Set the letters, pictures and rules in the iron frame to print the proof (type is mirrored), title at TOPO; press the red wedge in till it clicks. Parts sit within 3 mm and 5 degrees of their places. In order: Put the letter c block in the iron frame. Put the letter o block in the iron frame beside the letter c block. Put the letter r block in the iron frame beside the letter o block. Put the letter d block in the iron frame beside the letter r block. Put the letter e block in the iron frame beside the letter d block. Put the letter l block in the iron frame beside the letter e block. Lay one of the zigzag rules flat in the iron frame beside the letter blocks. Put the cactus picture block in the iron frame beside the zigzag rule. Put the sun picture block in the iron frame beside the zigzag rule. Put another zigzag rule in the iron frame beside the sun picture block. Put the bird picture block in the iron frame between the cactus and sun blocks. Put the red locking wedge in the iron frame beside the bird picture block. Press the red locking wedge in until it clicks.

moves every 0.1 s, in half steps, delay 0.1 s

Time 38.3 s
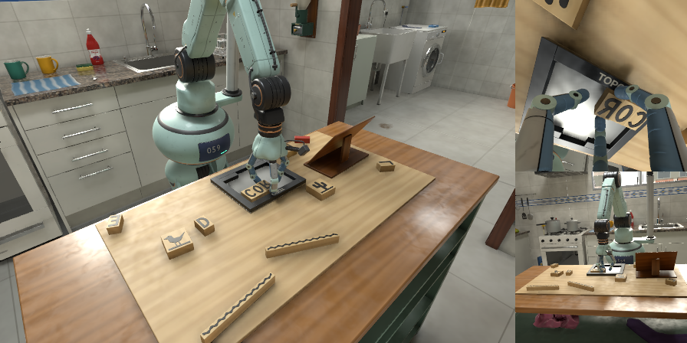C531 R507611420499600500423500437047t500471645i529514646m471515646e479483470

hold
hold
R500498498t500499500i495500499m505500499
R500496500t500492502i502504501m498503501
R500496500t500480502i513510501m488509501
R500490500t500476501i518513500m483512500
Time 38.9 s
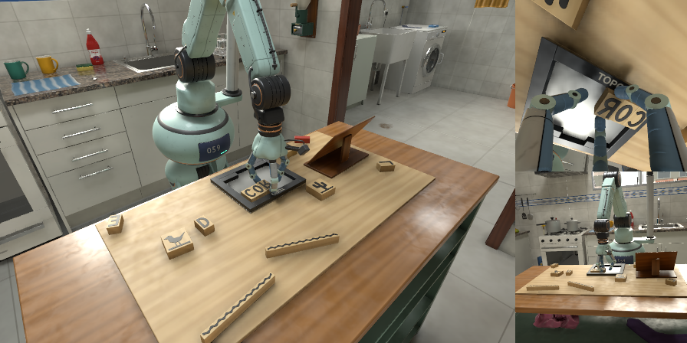C531 R507610420500600500423500437051t500467646i530515646m470516646e478483470

R496468497t500481500i517511500m484510500
R490450490i510506500
R460462462
R431484435
R417496420502498500500
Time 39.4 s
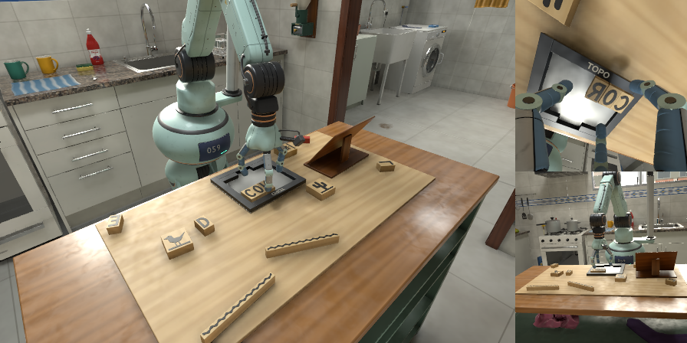C531 R501602414500600500423500437093t500445647i547527647m453527647e475480472

R417500420
R415500421500498500500
R418500424
R427502432
R439506442498498502500
